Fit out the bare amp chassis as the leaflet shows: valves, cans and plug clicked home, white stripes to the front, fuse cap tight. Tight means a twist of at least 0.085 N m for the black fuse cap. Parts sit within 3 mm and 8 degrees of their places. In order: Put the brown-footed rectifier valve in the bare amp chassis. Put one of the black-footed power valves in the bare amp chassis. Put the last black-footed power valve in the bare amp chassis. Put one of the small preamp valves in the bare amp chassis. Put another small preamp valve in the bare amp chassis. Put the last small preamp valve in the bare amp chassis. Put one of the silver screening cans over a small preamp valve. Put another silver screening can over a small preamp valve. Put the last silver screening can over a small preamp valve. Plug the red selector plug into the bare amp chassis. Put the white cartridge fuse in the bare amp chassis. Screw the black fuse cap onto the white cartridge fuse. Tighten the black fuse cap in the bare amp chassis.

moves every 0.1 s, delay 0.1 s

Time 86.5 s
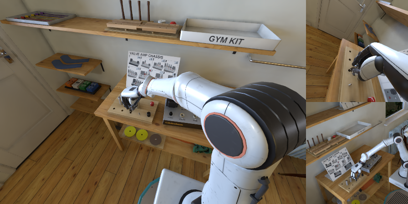C548 R462649373491599508420488558009t522550676i535580678m509581678r486557585l470557576e535539269 E519547

R537485493506500501500t503528489i496485494m499485493r499501496l500501497
R545486491507501502500t503532487i496484493m498484492
R551487490508501502500t504534486i496483493m498483491r500502498l500501498
R553489490508500502500l500501499
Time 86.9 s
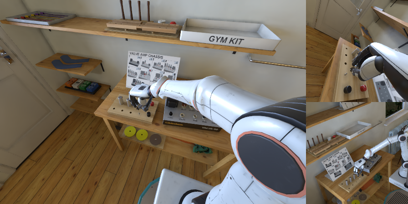C548 R479643370488598519421479557009t521551676i534580678m509581678r486558581l469559573e542536255 E519547

R552491490507500501500r500502499
R552492491505501501500
R553492491503501500500
R554493492501501499500
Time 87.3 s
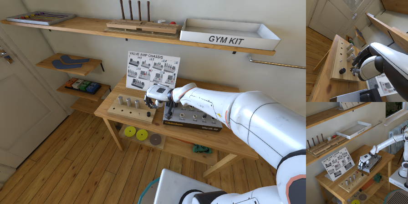C548 R502638367485594530422470555008t522551676i535580678m508580678r486560580l469559572e545535244 E519547

R553494492
R552494493496501498500
R554493493493501498500
R553494494491501497500
